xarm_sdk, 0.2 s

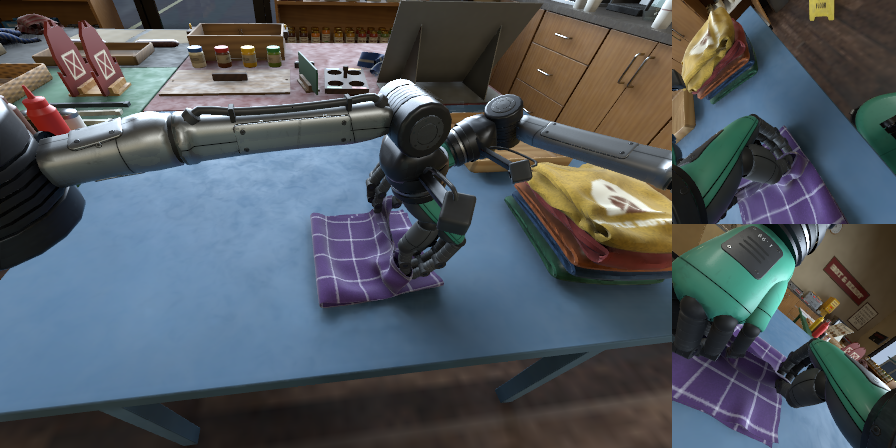R 569 -140 47, -1 39 -92, -4 92 39, 0, tips 16 43 122, 21 57 125, 4 56 125, -13 51 122, -28 53 110. L 436 -147 46, -2 30 -95, -3 95 30, 0, tips 16 -43 122, 21 -58 125, 4 -56 124, -12 -53 122, -28 -54 109. Base. Head -6 30. Camera 205 -10 377, 70 -9 -71, -10 -99 3
right.set_servo_cartesian([568.6, -139.8, 47.4, 157.1, 0.4, -177.7])
right.set_gripper_position(0)
right.move_thumb(16.3, 42.8, 122.2)
right.move_index(21.1, 56.9, 125.3)
right.move_middle(3.7, 56.0, 124.7)
right.move_ring(-12.7, 51.4, 122.0)
right.move_little(-27.6, 53.3, 109.6)
left.set_servo_cartesian([435.5, -147.1, 45.9, 162.3, -0.7, -177.8])
left.set_gripper_position(0)
left.move_thumb(16.0, -43.1, 121.9)
left.move_index(20.5, -57.8, 125.2)
left.move_middle(3.7, -56.2, 124.2)
left.move_ring(-12.5, -53.1, 122.0)
left.move_little(-28.1, -54.3, 109.4)
base.move(0.0, 0.0, 0.0)
head.move(-6.0, 29.9)

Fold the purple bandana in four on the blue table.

right.set_servo_cartesian([569.0, -144.6, 45.3, 157.1, 0.4, -177.7])
right.move_thumb(16.6, 53.0, 118.1)
right.move_index(20.4, 48.1, 122.1)
right.move_middle(4.3, 53.1, 123.0)
right.move_ring(-12.7, 51.3, 122.0)
left.set_servo_cartesian([435.2, -151.8, 43.5, 162.4, -0.8, -177.8])
left.move_thumb(17.2, -53.0, 117.9)
left.move_index(20.1, -48.9, 122.1)
left.move_middle(4.0, -54.4, 123.2)
left.move_ring(-12.4, -53.2, 121.6)
left.move_little(-28.0, -54.3, 109.4)
base.move(0.2, 0.1, 0.0)
